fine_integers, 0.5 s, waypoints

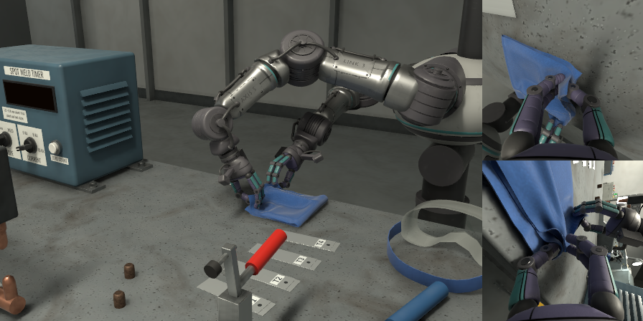R 273 291 887, 9 88 -47, 14 45 88, 7, tips 0 -10 96, 8 9 97, -8 9 97. L 268 376 879, -40 -21 -89, 90 8 -42, 0, tips 0 4 97, 8 -3 98, -8 -3 98. Camera -191 1132 1272, 51 -79 -33, -84 -54 -2
27267,29138,88699,2536,26744,16178,739,0,-956,9614,760,903,9699,-760,924,9693,26753,37628,87939,-19229,-21774,6511,0,0,351,9717,760,-264,9779,-760,-296,9803

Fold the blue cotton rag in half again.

27126,29119,88480,2529,26751,16170,0,0,21,9611,760,-133,9703,-760,-64,9688,26751,37629,87938,-19229,-21775,6513,0,0,-1360,8731,760,1138,9013,-760,1138,9001
